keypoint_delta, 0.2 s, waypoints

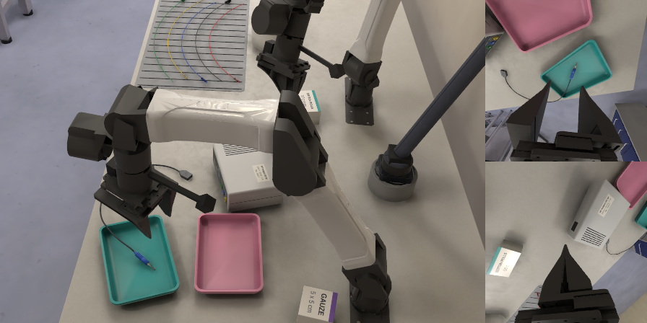R 124 766 973, -20 94 -27, -57 -33 -75, 0. L -129 776 644, -6 99 14, -54 8 -84, 53. Camera 1754, 2 70 72, 100 -3 0

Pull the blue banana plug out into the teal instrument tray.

R500500500500500500500500500 L503499499501501501500501501
